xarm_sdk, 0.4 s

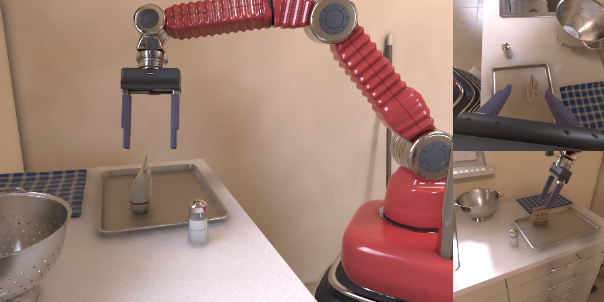R 546 409 154, -20 35 -91, 86 51 1, 91. Camera -17 1080 376, 47 -84 -27, -88 -48 0
arm.set_servo_cartesian([546.1, 408.7, 154.4, 179.4, -23.8, 121.0])
arm.set_gripper_position(604)

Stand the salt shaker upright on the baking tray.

arm.set_servo_cartesian([457.2, 421.6, 155.4, 179.1, -35.1, 115.5])
arm.set_gripper_position(558)
